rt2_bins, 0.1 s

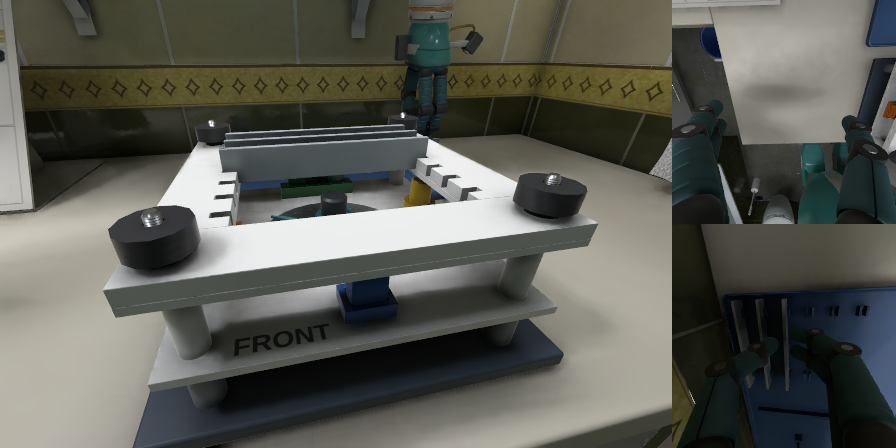R 684 -219 790, 14 -6 -99, -99 -9 -13, 12, tips 0 -15 145, 12 14 147, -12 14 147. L 382 269 904, 0 0 -100, 0 -100 0, 126, tips 0 75 145, 12 -74 147, -12 -74 147. Base. Head -8 29. Camera 181 -12 898, 86 -12 -49, -14 -99 0

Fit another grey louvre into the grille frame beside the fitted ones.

0 128 128 127 128 131 128 231 128 128 128 128 128 128 128 128 128 128 128 128 128 128 128 0 128 128 128 128 128 128 128 128 128 128 128 128 128 128
